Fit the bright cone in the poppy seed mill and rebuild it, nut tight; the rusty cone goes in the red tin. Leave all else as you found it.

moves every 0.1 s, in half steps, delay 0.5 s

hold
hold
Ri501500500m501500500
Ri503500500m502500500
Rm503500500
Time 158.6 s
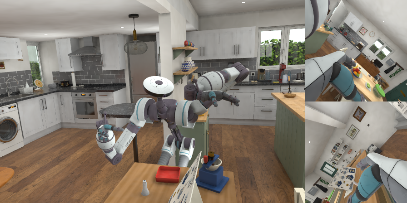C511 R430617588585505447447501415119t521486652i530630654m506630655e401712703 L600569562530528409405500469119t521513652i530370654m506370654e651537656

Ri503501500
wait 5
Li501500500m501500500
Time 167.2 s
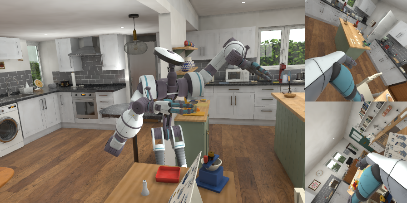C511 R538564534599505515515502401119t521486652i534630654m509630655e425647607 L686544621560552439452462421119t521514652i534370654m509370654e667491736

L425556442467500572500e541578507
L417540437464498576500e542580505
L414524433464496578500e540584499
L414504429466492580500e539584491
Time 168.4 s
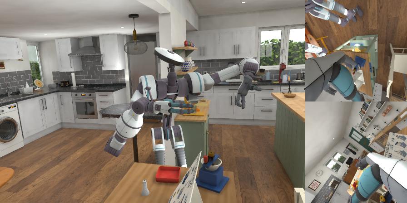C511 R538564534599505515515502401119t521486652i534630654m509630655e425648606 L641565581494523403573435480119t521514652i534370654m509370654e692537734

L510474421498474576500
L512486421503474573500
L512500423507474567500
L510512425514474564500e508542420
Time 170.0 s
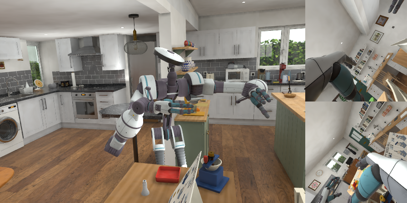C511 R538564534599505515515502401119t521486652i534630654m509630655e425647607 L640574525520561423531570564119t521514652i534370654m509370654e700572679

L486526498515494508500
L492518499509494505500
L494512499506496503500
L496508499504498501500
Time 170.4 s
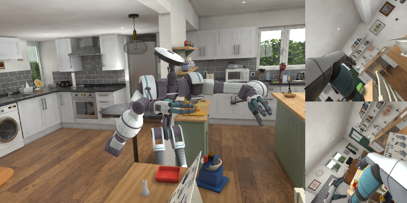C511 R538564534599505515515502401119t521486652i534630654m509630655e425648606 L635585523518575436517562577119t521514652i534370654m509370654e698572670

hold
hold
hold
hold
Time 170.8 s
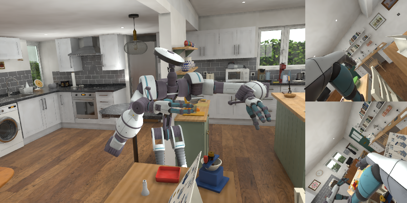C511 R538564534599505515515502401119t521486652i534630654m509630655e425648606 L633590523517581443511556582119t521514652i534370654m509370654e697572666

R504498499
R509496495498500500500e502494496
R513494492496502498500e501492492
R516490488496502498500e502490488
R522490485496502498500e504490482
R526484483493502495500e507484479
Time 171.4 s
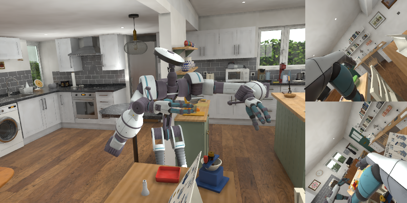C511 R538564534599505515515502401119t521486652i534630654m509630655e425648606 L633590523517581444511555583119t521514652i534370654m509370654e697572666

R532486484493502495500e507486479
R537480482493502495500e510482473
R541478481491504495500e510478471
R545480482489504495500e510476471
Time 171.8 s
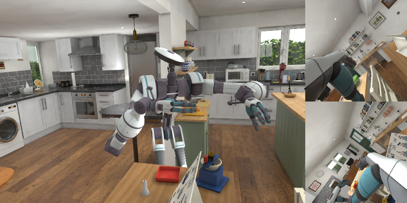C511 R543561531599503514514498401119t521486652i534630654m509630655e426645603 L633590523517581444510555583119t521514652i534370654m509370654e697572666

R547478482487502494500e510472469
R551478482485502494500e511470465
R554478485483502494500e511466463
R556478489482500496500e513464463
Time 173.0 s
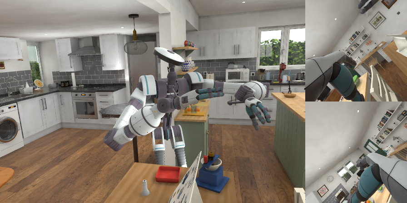C511 R576548523599497514512461409119t521486652i534630654m509630655e432624581 L633590523517581444510555583119t521514652i534370654m509370654e697572666

R549520524469486506500
R543524528469482506500e504428470
R535536529469480508500e503426474
R529546528468480512500e501422476
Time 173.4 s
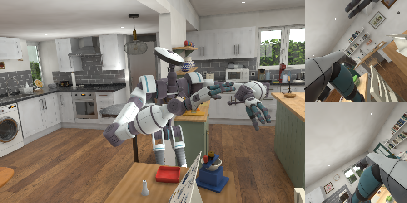C511 R588547526598500520517444419119t521486652i534630654m509630655e435611573 L633590523517581444510555583119t521514652i534370654m509370654e697572666

R517550524468478516500e501418480
R507560521469476518500e500418482
R497564520471476521500e500416484
R490568517471476524500e500416488
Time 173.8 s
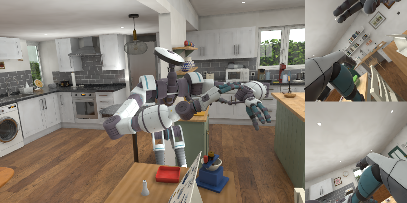C511 R599555534594513532530426440119t521486652i534630654m509630655e436598567 L633590523517581444510555583119t521514652i534370654m509370654e697572666

R482560514472476527500e503414490
R478552511474478529500e505414493
R479548509474480531500e509416493
R479540505474482533500e511416495
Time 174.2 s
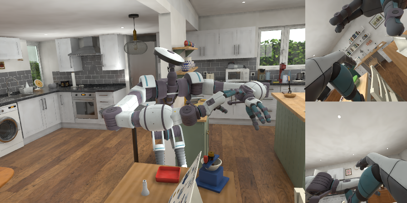C511 R600567539586530541546420461119t521486652i534630654m509630655e437582563 L633591523517581444510555583119t521514652i534370654m509370654e697572666

R478532501476484533500e510418499
R478526499478488533500e516418500
R478520495478490533500e514422504
R477516491476492531500e513426506
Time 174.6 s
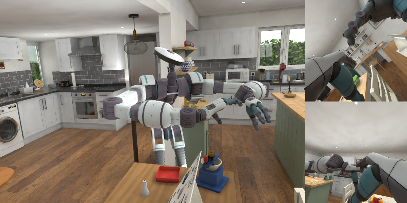C511 R595581542571555545566426486119t521486652i534630654m509630655e438566562 L633590523517581444511555583119t521514652i534370654m509370654e697572666

R475512487476494529500e513428508
R474510483478496529500e513432510
R474506481478498529500e515436510
R473502478478500527500 Le500494500
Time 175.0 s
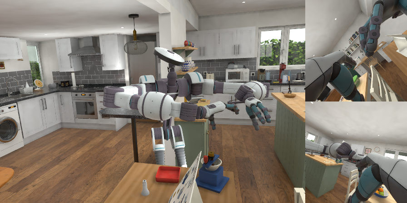C511 R590589541551577539582443504119t521486652i534630654m509630655e440550562 L633590523517581444511555583119t521514652i534370654m509370654e697572666

R471502476481500524500
R471494474483500522500e510448513
R471500476483502522500e507462511
R473496476483502520500
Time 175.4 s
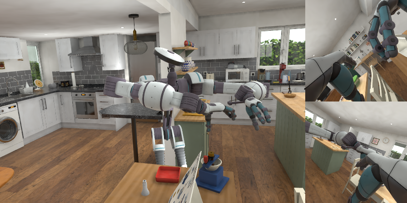C511 R583592537532591526592463515119t521486652i534630654m509630655e443536564 L633590523517581444511555583119t521514652i534370654m509370654e697572666

R475496479486502516500 L500500500
R478490479488504515500
R480492481490502513500
R482494486491502511500
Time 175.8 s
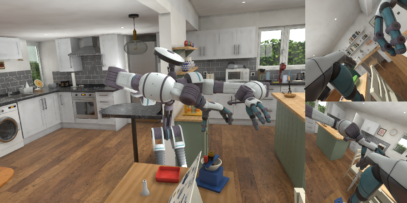C511 R576592531516598514597482518119t521486652i534630654m509630655e445525566 L633590523517581444510555583119t521514652i534370654m509370654e697571666

R485496488493502509500e501482508
R489496491495502507500e501490504
R493498493
R499498496498500502500
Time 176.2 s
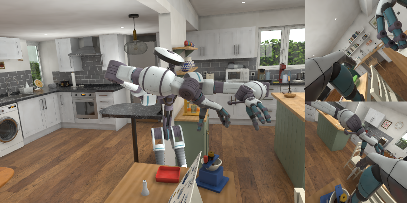C511 R571591526505600505598494517119t521486652i534630654m509630655e446518569 L633590523517581444510555583119t521514652i534370654m509370654e697571666

hold
hold
hold
R500512502t500503501i500496501m500497500 L503514506500502498500t500497501i500504501m500503500
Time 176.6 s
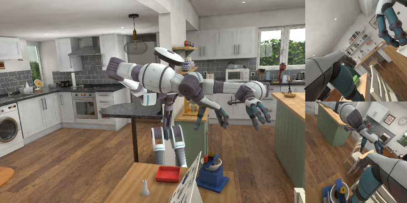C511 R568590524500600501599499516119t521486652i534630654m509630655e446515570 L633590523517581444511555583119t521514652i534370654m509370654e697571666

R502528502t500506501i500493501m500493500 L506530513502506496500t500494501i499507501m500507500
R504546501t500509501i500491501m500490500 L512550520503508492500t500491501i500509501m500510500
R506554501t500511501i500491500m500489500 L515562526503510490500t500489501i500509500m500511500
R506562501t500511500i500490500m500489500 L516572530505512491500t500489500i500510500m500511500
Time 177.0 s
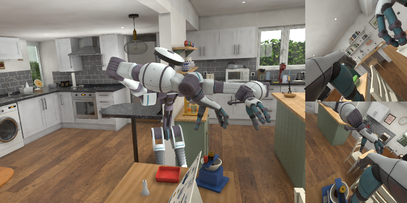C511 R568590524500600500599500516119t521486652i534630654m509630655e446515570 L633590523517581444510555583119t521514652i534370654m509370654e697571666

R506560501t500511500i500490500m500489500 L515568528505512493500t500489500i500510500m500511500
R504548501t500510500i500490500m500490500 L511554524503510492500t500490500i500510500m500511500
R502534500t500510500i500489500m500490500 L506538517503506494500t500490500i500511500m500511500
R500516500t500511500i500489500m500489500 L503520508t500489500i500511500m500510500
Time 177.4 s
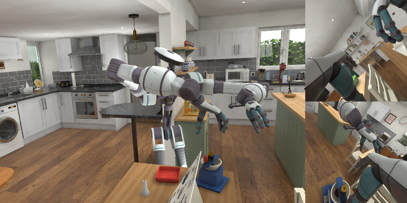C511 R568599524500600500599500516103t522496653i534619655m509620654e447519568 L635600527519581444518553583103t522504653i534381655m509380654e699573672

Rt500510500i500489500m500489500 L502508502t500490500i500511500m500510500
Rt500509500i500490500m500489500 Lt500491500i500510500m500511500
Rt500509500i500489500m500489500 Lt500491500i500505500m500505500
Rt500509500i500494500m500495500 Lt500498500i500505500m500505500
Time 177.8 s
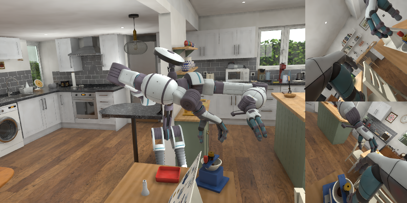C511 R570609524500600500599500516077t522509654i534606655m509606654e449523566 L638612532520581445527550583076t522491654i534394655m509394654e700575678

Rt500498500i500499500m500499500 Lt500497500
Rt501511498i499492498m500493498 Lt500497499i500503499
R500502500t500501500i500498500m500499500 Lt500500499i500501500
R500514502t500501500 Lt500498500
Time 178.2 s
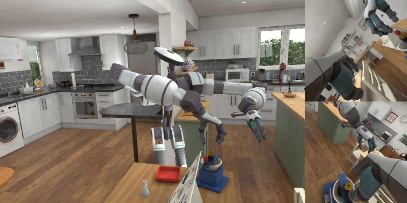C511 R569610524500600500599500516051t522521654i534592655m509592655e448524566 L638613532520581445527549583052t522479654i534406655m509407654e700575678

R500530502498498500500t499499501m500502501 Lt501489498i499506499m500506498
R500548500 Lt500500501i500500499m501500500
R500560500t500501500i500501500 Lt499502500i500498500m500499500
R500556500 Lt499505501m500497501
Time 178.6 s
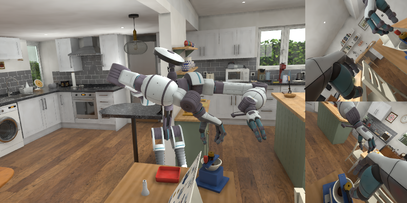C511 R570610524500600500599500516036t522529653i533585654m509586654e448524566 L638613532519582445527549583046t522476653i534410654m509409654e700575678

R500542500
R500522500
hold
hold
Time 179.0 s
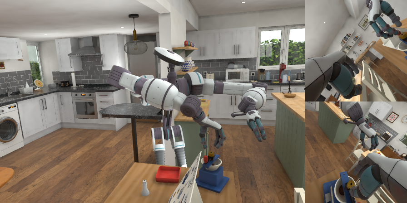C511 R569622524500600500599500517040t521528654i534588655m509589655e449528564 L638613532519582445527549583044t521474653i533410654m509410654e700575678

hold
Rt500501500i500498500m500499500
Rt500505500i500494500m500495500
Rt500508500i500491500m500492500
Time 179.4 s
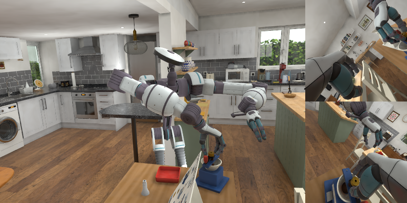C511 R570626524500600499599500517040t521528653i534588655m509589655e450531563 L638613532519582445527549583045t521475653i533409654m509410654e700575678

Rt500511500i500494500m500490500
R498500500500498500500t500504500i500494500m500495500
Rt500498500i500495500m500495500
Rt501511497i499493498m500495498
R500502500500492500500t502524492i498488496m500490495
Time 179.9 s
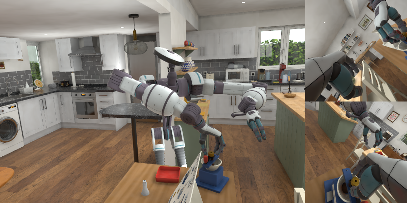C511 R570626524500600499599500517034t522530653i534584655m509586655e450531563 L638613532519582445527549583045t521475653i533409654m509410654e700575678

R500502500500456500500t503534488i497485494m499486493
R500500500500420500500
R500500500500400502500i498483494
R502498502500390502500i498481494e600546476
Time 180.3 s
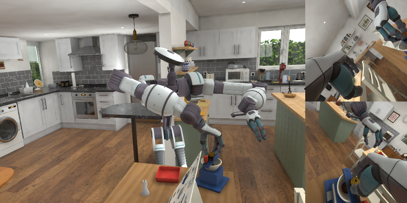C511 R569625524500600499598500518025t521534654i534579655m509579655e450532563 L638613532519582445527549583045t521475653i533409654m509410654e700575678

R501498504499388504500t497528490m501488495
R499498504499388506500
R499498504499388506500
R500498502499394506500e606496506
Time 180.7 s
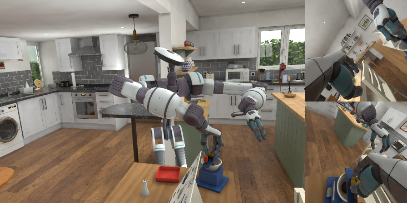C511 R569626524501600499584500555019t525539653i534580655m507577653e457544558 L638613532520582446527549583045t521475653i533409654m509410654e700575678

R498498502499430506500
hold
hold
R496498501498500502500t500530488
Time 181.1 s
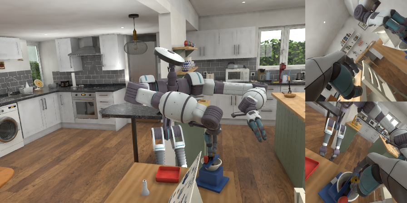C511 R570626524502600499516501599019t523538653i535578655m508577654e481550556 L638613532520582446527549583045t521475653i533409654m509410654e700575678

hold
R496498501500494502500t499528490i496485495m500488495
R498500502500458502500t499525491i496486495m500490495
R498500500498416502500t499523492i496488496m501491496
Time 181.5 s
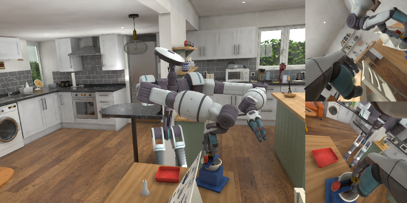C511 R570626524501600500475500597019t523538653i535578655m508577654e490549556 L638613532519582445527549583045t521475653i533409654m509410654e700575678

R500500500498394502500t500521493
R500500500498390504500t500520494i497489496m501492497e529464512
R498500500496390503500t500519494
R498500500496388503500
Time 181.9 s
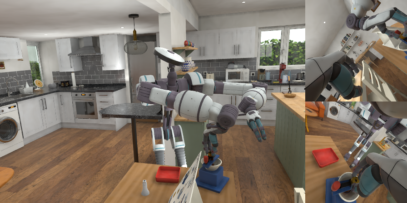C511 R570626524501600500469500595019t521538653i535577655m508577654e492549557 L638613532519582446527549583045t521475653i533409654m509410654e700575678

R498500500498388502500t500518494i498490497e477448507
R496500499498394502500t500518495 Le500492498
R496500499498432502500m500492497
R498500500498474502500i498491497m500493498
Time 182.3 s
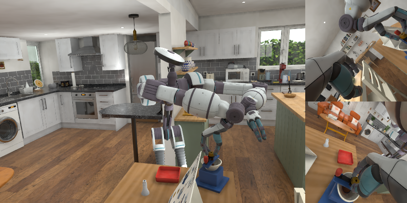C511 R570626524502600500411501546020t521537653i534578655m508578654e498543559 L638613532519582445527549583045t521475653i533409654m509410654e700575678

R498500498
hold
R496500498498496500500
R496500499498458500500
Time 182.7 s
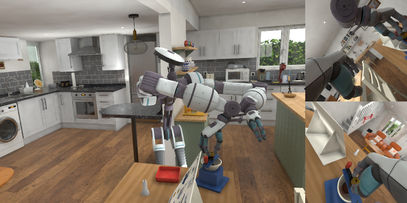C511 R570626525500600500405501470020t521537653i534577654m509577654e492534560 L638613533519581445527549583045t521475653i533409654m509410654e700574678

R498500500498416500500
R498500500500394500500
R498500500500390500500e406472506
R498502500498388498500
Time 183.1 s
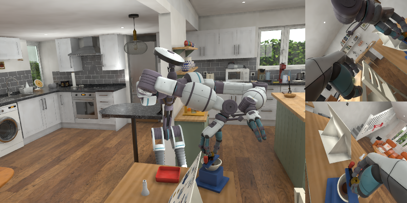C511 R570626525500600500406500465020t521537653i534577654m508577654e492534560 L638613532519582445527549583045t521475653i533409654m509410654e700574678

R498502500498388498500e386488512
R498502500500390498500
R498502500500394498500
R498502500501406496500e413510515
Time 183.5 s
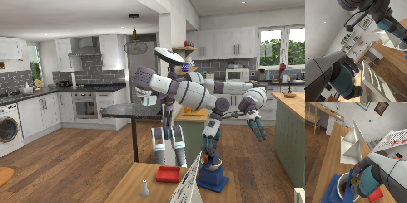C511 R570626525499600500444500417020t521537653i534577654m508578654e477528561 L638613533519581445527549583045t521475653i533409654m509410654e700574678

R500502500501420496500e439494516
R500502500502428496500e466488514
R500502498502448496500t501517495
hold
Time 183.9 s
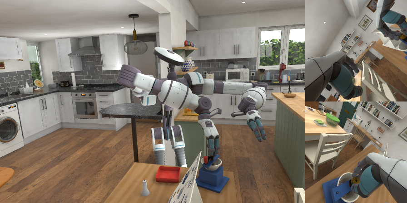C511 R570626525498600499523500403020t521537653i534577654m508578654e455527563 L638613533519581445527549583045t521475653i533409654m509410654e700574678

hold
R502502500500500498500
Rt500508498i499496499m500497499
R500502498t499500500i500501500m500500501
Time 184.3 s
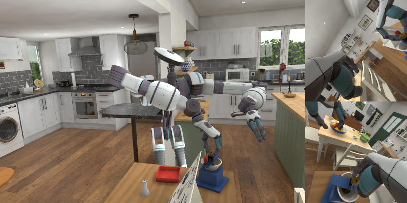C511 R570626525499600499572500431020t521537653i534577654m508578654e447525566 L638613532519581445527549583045t521475653i533409654m509410654e700574678

R498502498t500499500m500501500
R498502498500506500500i500501500
R498502500500532500500t500500499m500501500e495534489
R500502500500562498500t500499500i500501500m500502500e499564480 Le500494500
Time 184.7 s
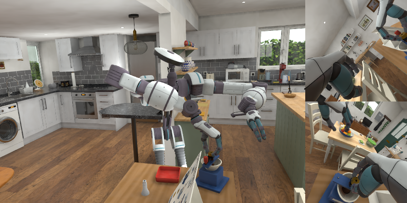C511 R569626525500600499576499435020t521537653i534577654m508578654e446526566 L638613532519581445527549583045t521475653i533409654m509410654e700574678

R500502500500580498500t500495500i499505500m500506500
R502502500500592500500t501493500i499508499m501508499
R506496501498602502500i499508499m501506500
R506498503498608502500t500498500i500503500
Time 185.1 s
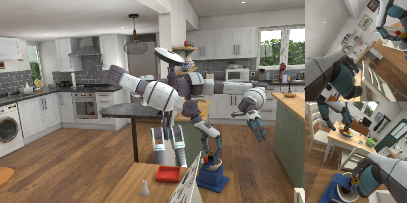C511 R569626524500600499573500431024t521535653i535580655m508579654e445528565 L638613532519581445527549583045t521475653i533409654m509410654e700574678

R506500503498610502500e617494487
R502502500499610504500e626488494
R502500500499610504500
R502500500499610504500
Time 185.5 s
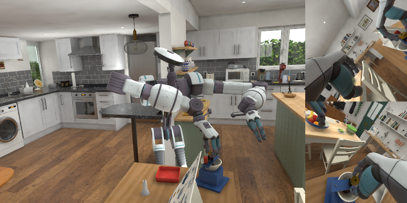C511 R569626524501600501519500402036t521529653i534586654m509586654e456534561 L637613532520581445527549583045t521475653i533409654m509410654e700574678

R502500500502612502500e587532497
R502500500502612502500e584512505
R502500500502610502500
R502496498500610502500
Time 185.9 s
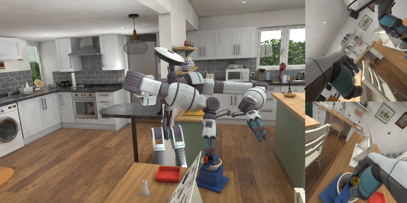C511 R569626524502600499441501420039t521528653i534588654m509587654e479534559 L638613532520581445527549583045t521475653i533409654m509410654e700573678

R500500498502610500500
R498502498502612500500
R498502498502612498500
R498500498502610498500
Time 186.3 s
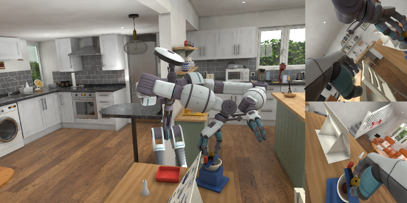C511 R569626525501600499401501490039t521528653i534587654m509587654e494540559 L638613532520582446527549583045t521475653i533409654m509410654e700574678

R498498500502610498500
R498500500500612498500e422510492
R498500500501612496500
R500498500501612494500
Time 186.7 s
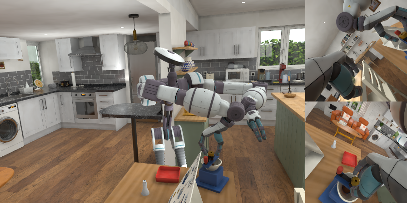C511 R570626524500600499426501567039t521528653i534587654m509587654e495550557 L638613532519582445527549583045t521475653i533409654m509410654e700574678

R498498500501612494500e380490505
R498496500501612494500
R500496502501610494500
R500498502501604494500e404448526
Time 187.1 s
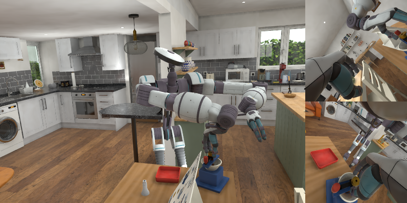C511 R569626524499600498509502600039t521528653i534587654m509587654e480552556 L638613532519581445527549583045t521475653i533409654m509410654e700574678

R500496502501598494500
R500494502499566494500
R502496502499526494500
hold
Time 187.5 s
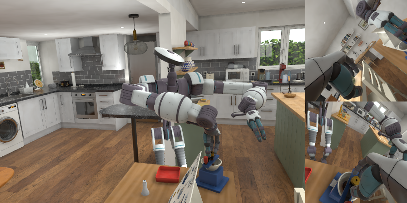C511 R569626524498600498573503568039t521528653i534587654m509587654e456547558 L638613532519581445527549583045t521475653i533409654m509410654e700574678

hold
hold
hold
R500500500t500503500i500498500m500497500
